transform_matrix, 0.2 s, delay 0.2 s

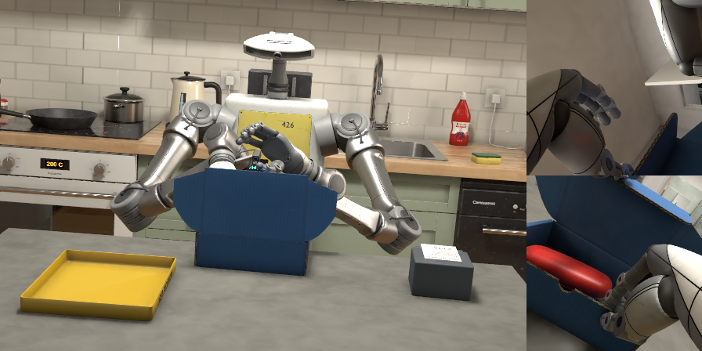R 669 -67 74, 30 15 -94, 95 1 31, 0, tips 17 41 134, 25 56 136, 7 57 134, -11 55 132. L 738 -24 248, 85 -51 11, 43 56 -71, 59, tips 12 -12 134, 25 -87 136, 6 -87 135, -11 -87 131. Base. Camera 2516 92 559, -98 -5 -20, -6 100 6
right matrix: -0.056 0.951 0.303 0.669 0.989 0.011 0.146 -0.067 0.136 0.308 -0.942 0.074; gripper: 0.000; thumb: 0.017 0.041 0.134; index: 0.025 0.056 0.136; middle: 0.007 0.057 0.134; ring: -0.011 0.055 0.132
left matrix: -0.298 0.430 0.852 0.738 -0.654 0.559 -0.510 -0.024 -0.695 -0.710 0.115 0.248; gripper: 0.059; thumb: 0.012 -0.012 0.134; index: 0.025 -0.087 0.136; middle: 0.006 -0.087 0.135; ring: -0.011 -0.087 0.131
base: 0.000 0.000 0.000

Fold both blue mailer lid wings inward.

right matrix: -0.055 0.951 0.303 0.669 0.989 0.011 0.145 -0.068 0.134 0.308 -0.942 0.074; thumb: 0.017 0.052 0.130; index: 0.023 0.047 0.132; middle: 0.007 0.055 0.133; ring: -0.011 0.052 0.130
left matrix: -0.402 0.326 0.856 0.751 -0.571 0.641 -0.513 -0.023 -0.715 -0.695 -0.072 0.223; gripper: 0.061; thumb: 0.012 -0.010 0.134; ring: -0.011 -0.088 0.131
